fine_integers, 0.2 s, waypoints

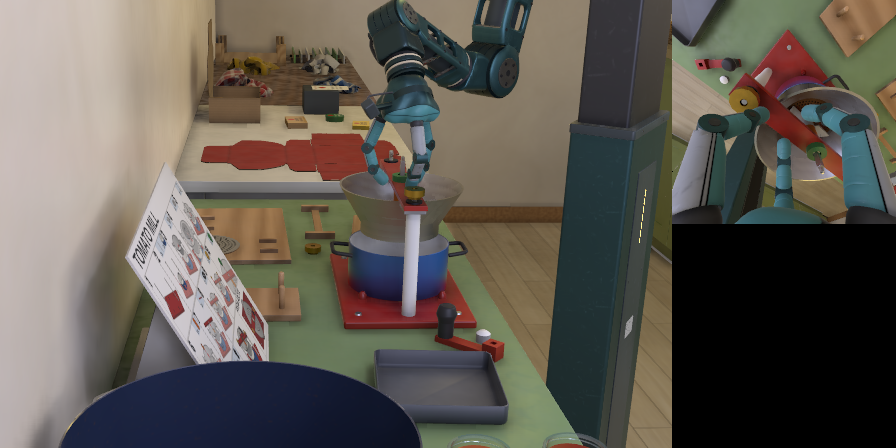R 112 366 985, 0 0 -100, 77 -64 0, 45, tips 0 -29 152, 28 16 152, -27 16 152. Base. Camera -557 1666 1356, 50 -82 -30, -85 -53 2
11220,36606,98468,-28410,-13339,57,4525,0,-2851,15169,2826,1632,15206,-2738,1581,15231,0,0,0

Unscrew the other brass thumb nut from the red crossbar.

11713,38811,98458,-28458,-13252,23,4678,0,-2995,15219,2843,1622,15200,-2744,1638,15239,9,0,-3
